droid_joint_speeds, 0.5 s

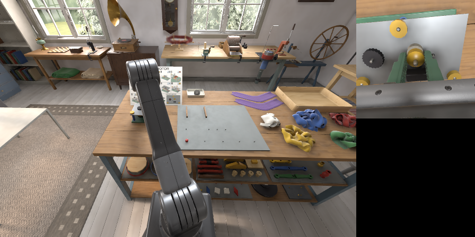R joints -25 59 45 0 75 24, 706 229 109, 0 0 -100, 2 -100 0, 28. Torso joints 430. Base. Head 3 41. Camera -83 5 679, 75 3 -66, 5 -100 0

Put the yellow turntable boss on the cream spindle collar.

[0.00, 0.04, 0.02, 0.00, -0.06, 0.00, 1.00, 0.000, 0.000, 0.000, 0.000, 0.00, 0.00]
